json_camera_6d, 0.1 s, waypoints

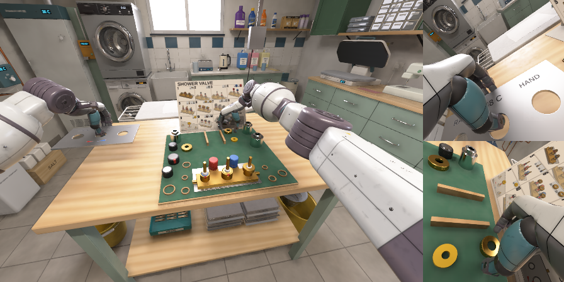R 97 -73 920, 0 84 54, -94 -18 29, 42, tips 22 15 153, 21 100 155, 9 54 93. L -473 -52 696, -3 72 69, 17 68 -71, 50, tips 22 -22 153, 30 -93 155, 5 -93 155. Base. Head -10 33. Camera 478, 0 -84 -55
{"right": {"position": [0.097, -0.073, 0.920], "rotation": [-0.337, 0.510, -0.791, -0.941, -0.179, 0.286], "gripper": 0.042, "thumb": [0.022, 0.015, 0.153], "index": [0.021, 0.100, 0.155], "middle": [0.009, 0.054, 0.093]}, "left": {"position": [-0.473, -0.052, 0.696], "rotation": [0.985, -0.096, 0.143, 0.169, 0.684, -0.709], "gripper": 0.050, "thumb": [0.022, -0.022, 0.153], "index": [0.030, -0.093, 0.155], "middle": [0.005, -0.093, 0.155]}, "base": [0.000, 0.000, 0.000], "head": [-0.173, 0.577]}

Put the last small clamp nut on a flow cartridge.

{"right": {"position": [0.098, -0.067, 0.922], "rotation": [-0.342, 0.509, -0.790, -0.940, -0.184, 0.288], "gripper": 0.042, "thumb": [0.022, 0.016, 0.153], "index": [0.021, 0.100, 0.155], "middle": [0.008, 0.053, 0.095]}, "left": {"position": [-0.472, -0.054, 0.694], "rotation": [0.983, -0.108, 0.145, 0.180, 0.676, -0.714], "gripper": 0.035, "thumb": [0.022, -0.036, 0.151], "index": [0.030, -0.083, 0.153], "middle": [0.005, -0.090, 0.154]}, "base": [0.000, 0.000, 0.000], "head": [-0.173, 0.579]}
